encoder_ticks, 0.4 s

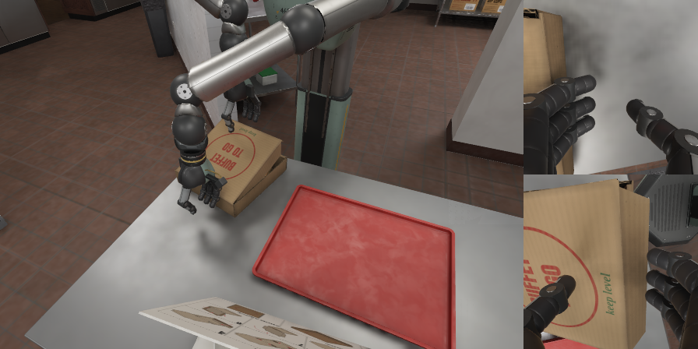R joints 108 15 -113 117 -66 7 13, 419 -35 1030, 0 1 -100, -100 6 0, 69, tips 0 -44 145, 23 43 146, 0 43 146, -23 43 147. L joints 87 -9 -126 34 -62 23 -41, 690 29 933, 9 -1 -100, 99 -5 9, 30, tips 0 25 145, 23 -23 147, 0 -23 147, -23 -23 147. Torso joints 844. Base. Camera 1025 495 1526, -59 -45 -67, -58 81 -3
3274,2219,757,3375,1301,2125,2193,69,0,-44,145,23,43,146,0,43,146,-23,43,147,3042,1948,617,2441,1346,2310,1578,30,0,25,145,23,-23,147,0,-23,147,-23,-23,147,844,0,0,2048

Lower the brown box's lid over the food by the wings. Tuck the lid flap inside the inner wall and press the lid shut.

3248,2210,737,3356,1313,2082,2181,70,0,-45,145,23,43,146,0,43,147,-23,43,147,3043,1951,620,2446,1345,2307,1580,30,0,26,145,23,-23,147,0,-23,147,-23,-22,147,844,0,0,2048
